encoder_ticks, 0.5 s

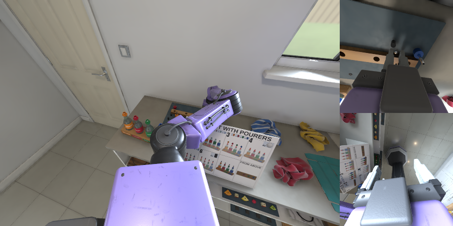R joints 143 19 59 83 103 110 -166, 483 -73 433, 0 0 -100, 0 -100 0, 94. L joints 95 28 -54 58 83 -72 10, 407 688 44, 0 0 -100, 92 -38 0, 17. Torso joints 824. Base. Head 85 46. Camera 57 80 702, 6 70 -72, 100 -9 0
3670,2265,2725,2988,3224,3305,162,94,3128,2364,1435,2709,2997,1231,2161,17,824,0,0,2048,3015,2569

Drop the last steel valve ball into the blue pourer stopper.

3671,2265,2725,2988,3224,3305,162,94,3091,2379,1461,2679,2996,1250,2163,17,824,0,0,2048,3013,2568
